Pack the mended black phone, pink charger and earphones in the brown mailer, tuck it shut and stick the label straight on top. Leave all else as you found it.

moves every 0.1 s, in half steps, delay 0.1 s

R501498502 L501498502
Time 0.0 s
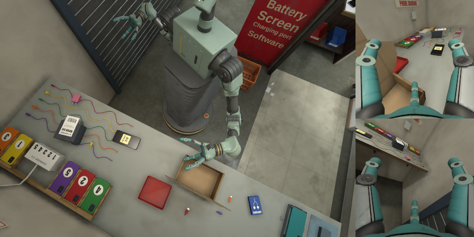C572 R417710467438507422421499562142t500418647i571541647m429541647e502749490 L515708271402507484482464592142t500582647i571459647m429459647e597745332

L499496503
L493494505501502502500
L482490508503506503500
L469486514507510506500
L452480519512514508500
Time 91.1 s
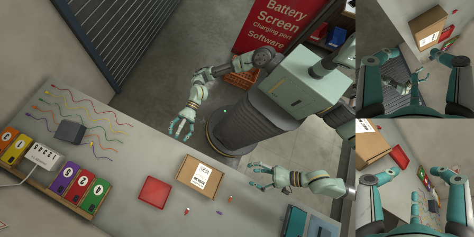C572 R505699295456526414417452528074t500455647i539522647m461523647e545727399 L595700250430570513472490404074t500545647i539477647m461478647e702641225

hold
hold
hold
R503498501
L500498500
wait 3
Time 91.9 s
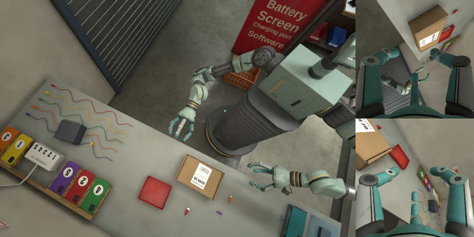C572 R505699295456526414417452528074t500455647i539522647m461523647e545727399 L595700250430571513472490405074t500545647i539477647m461478647e702641225

hold
hold
hold
hold
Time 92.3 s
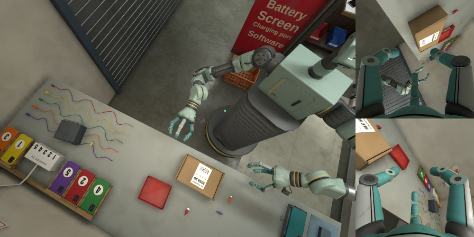C572 R505699295456526414417452528074t500455647i539522647m461523647e545727399 L595700250430571513472490405074t500545647i539477647m461478647e702641225

hold
hold
hold
hold
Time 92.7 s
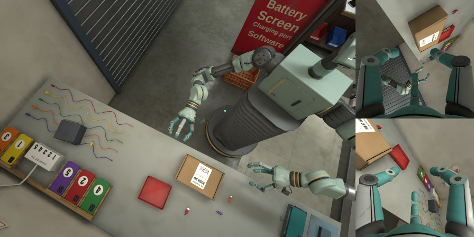C572 R505699295456526414417452528074t500455647i539522647m461523647e545727399 L595700250430571513472490404074t500545647i539477647m461478647e702641225

done
